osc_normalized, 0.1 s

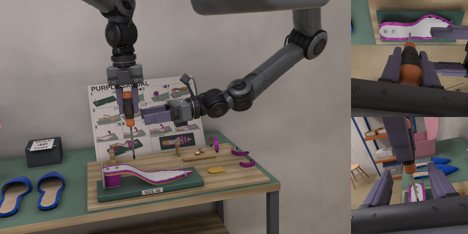R 384 -5 230, 57 82 -7, 82 -57 -1, 62. L 412 35 258, 1 -1 -100, -71 -71 0, 30. Base. Camera -415 716 504, 67 -70 -25, -74 -67 -7

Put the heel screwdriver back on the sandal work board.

[0.038, 0.060, -0.006, 0.000, 0.000, 0.000, -0.33, 0.000, 0.000, 0.000, 0.000, 0.000, 0.000, 0.47, 0.000, 0.000, 0.000]
